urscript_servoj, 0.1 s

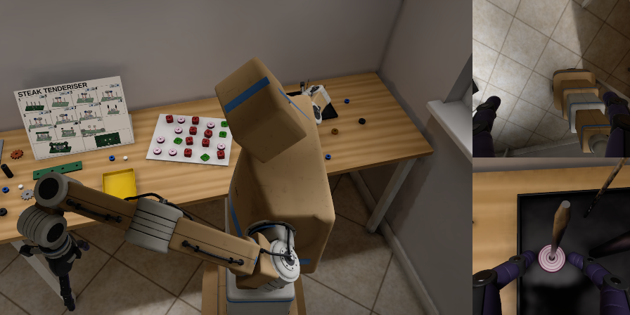R joints -43 16 99 52 -45 -20 124, -223 -751 22, 5 -59 -81, -100 -10 0, 41, tips 0 -28 146, 0 29 147. L joints 130 1 -147 48 -84 65 -151, 482 257 421, 0 0 -100, 0 -100 0, 126, tips 0 75 146, 0 -74 147. Torso joints 591. Base. Camera 124 649 1336, -2 -64 -77, -100 2 1
servoj([-0.7569, 0.2752, 1.7365, 0.9151, -0.7794, -0.3576, 2.1693]) # right
rq_move(173) # right
set_thumb([0.000, -0.028, 0.146]) # right
set_index([0.000, 0.029, 0.147]) # right
servoj([2.2626, 0.0130, -2.5686, 0.8291, -1.4605, 1.1278, -2.6406]) # left
rq_move(0) # left
set_thumb([0.000, 0.075, 0.146]) # left
set_index([0.000, -0.074, 0.147]) # left
set_torso([0.591])
set_base([0.000, 0.000, 0.0000])

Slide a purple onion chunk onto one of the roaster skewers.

servoj([-0.7573, 0.2808, 1.7355, 0.9012, -0.7796, -0.3522, 2.1663]) # right
rq_move(172) # right
servoj([2.2631, 0.0122, -2.5682, 0.8293, -1.4611, 1.1279, -2.6401]) # left
set_base([0.000, 0.000, 0.0001])
